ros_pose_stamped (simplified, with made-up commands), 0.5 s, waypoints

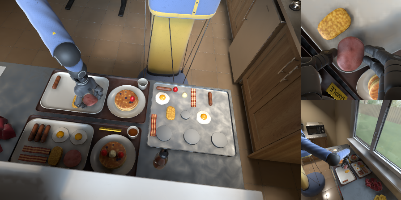R 606 -488 43, -2 1 -100, -77 64 2, 64, tips 0 -44 176, 15 43 179, -15 42 179. Base. Camera 1116 -227 938, -51 6 -86, -1 100 7
pose: {position: {x: 0.6064, y: -0.4875, z: 0.0432}, orientation: {x: 0.423, y: -0.906, z: -0.007, w: 0.006}}
gripper: {position: 0.0639}
thumb: {thumb_x: 0.0000, thumb_y: -0.0442, thumb_z: 0.1764}
index: {index_x: 0.0152, index_y: 0.0427, index_z: 0.1785}
middle: {middle_x: -0.0152, middle_y: 0.0418, middle_z: 0.1785}
base: {forward: 0.0000, left: 0.0000, turn_left: 0.000}

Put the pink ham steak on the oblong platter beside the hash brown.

pose: {position: {x: 0.6070, y: -0.4878, z: 0.0339}, orientation: {x: 0.422, y: -0.906, z: -0.006, w: 0.005}}
gripper: {position: 0.0718}
thumb: {thumb_x: 0.0000, thumb_y: -0.0502, thumb_z: 0.1774}
index: {index_x: 0.0152, index_y: 0.0482, index_z: 0.1785}
middle: {middle_x: -0.0152, middle_y: 0.0483, middle_z: 0.1785}
base: {forward: 0.0000, left: 0.0000, turn_left: 0.001}
